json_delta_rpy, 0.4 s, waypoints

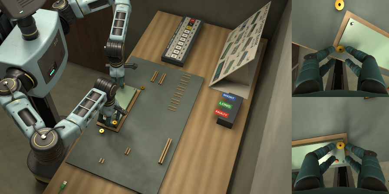R 388 -113 66, 0 0 -100, -29 -96 0, 25, tips 19 -21 131, 19 21 131, -19 20 131, -19 -20 131. L 358 91 65, 0 0 -100, 26 -97 0, 25, tips 19 20 131, 19 -21 131, -19 -20 131, -19 20 131. Base. Camera 716 -782 1199, -15 58 -80, 97 25 0

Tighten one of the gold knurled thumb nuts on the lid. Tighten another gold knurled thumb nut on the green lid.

{"right": {"position": {"x": 4.4, "y": -18.3, "z": 0.0}, "rotation": {"roll": 0.1, "pitch": 0.0, "yaw": 60.8}, "index": {"index_x": 0.0, "index_y": 0.1, "index_z": -0.1}, "middle": {"middle_x": 0.0, "middle_y": 0.3, "middle_z": 0.1}, "ring": {"ring_x": 0.0, "ring_y": 0.5, "ring_z": 0.1}}, "left": {"position": {"x": 13.3, "y": -13.6, "z": 0.2}, "rotation": {"roll": 0.2, "pitch": -0.4, "yaw": 60.1}, "thumb": {"thumb_x": 0.3, "thumb_y": 0.6, "thumb_z": 0.0}, "index": {"index_x": 0.0, "index_y": 0.4, "index_z": -0.1}, "middle": {"middle_x": 0.0, "middle_y": 0.7, "middle_z": -0.3}, "ring": {"ring_x": 0.0, "ring_y": 0.3, "ring_z": 0.1}}}
